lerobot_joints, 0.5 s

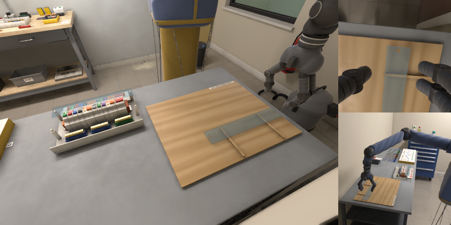R joints 99 -8 -109 73 -72 14 151, 770 280 975, 1 2 -100, 93 37 1, 70, tips 0 -47 176, 15 45 178, -15 45 178. Torso joints 765. Base. Camera 1186 -133 1337, -70 1 -71, 5 100 -3
{"j1.pos": 99.1, "j2.pos": -8.4, "j3.pos": -109.0, "j4.pos": 72.9, "j5.pos": -72.0, "j6.pos": 13.9, "j7.pos": 150.6, "grip.pos": 46, "thumb_x.pos": 0.0, "thumb_y.pos": -47.2, "thumb_z.pos": 176.5, "index_x.pos": 15.2, "index_y.pos": 45.4, "index_z.pos": 177.9, "middle_x.pos": -15.2, "middle_y.pos": 45.4, "middle_z.pos": 178.1, "t1.pos": 764.5, "forward.pos": 0.0, "left.pos": 0.0, "turn_left.pos": 0.0}

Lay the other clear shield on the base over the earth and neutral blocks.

{"j1.pos": 96.2, "j2.pos": -9.7, "j3.pos": -109.7, "j4.pos": 70.6, "j5.pos": -70.9, "j6.pos": 11.8, "j7.pos": 151.4, "grip.pos": 46, "thumb_x.pos": 0.0, "thumb_y.pos": -47.2, "thumb_z.pos": 176.4, "index_x.pos": 15.2, "index_y.pos": 45.7, "index_z.pos": 178.0, "middle_x.pos": -15.2, "middle_y.pos": 45.1, "middle_z.pos": 178.1, "t1.pos": 764.5, "forward.pos": 0.0, "left.pos": 0.2, "turn_left.pos": 0.0}
